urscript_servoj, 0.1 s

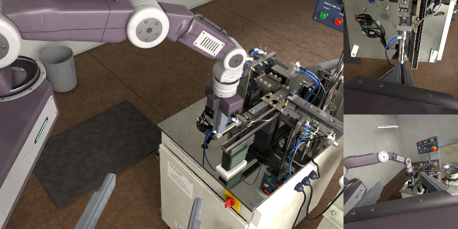R joints 26 42 120 70 88 23, 390 -74 1280, 13 98 -14, 98 -15 -11, 110. L joints 26 90 39 0 52 -170, 513 406 934, -1 0 -100, 59 -81 0, 6. Torso joints 892. Camera 441 -327 1678, -7 72 -69, 100 10 0
servoj([0.4552, 0.7416, 2.0899, 1.2243, 1.5292, 0.4042]) # right
rq_move(0) # right
servoj([0.4519, 1.5648, 0.6834, 0.0007, 0.8994, -2.9650]) # left
rq_move(242) # left
set_torso([0.892])

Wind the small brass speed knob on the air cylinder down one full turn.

servoj([0.4531, 1.5575, 0.6968, 0.0026, 0.8895, -2.9674]) # left
rq_move(254) # left
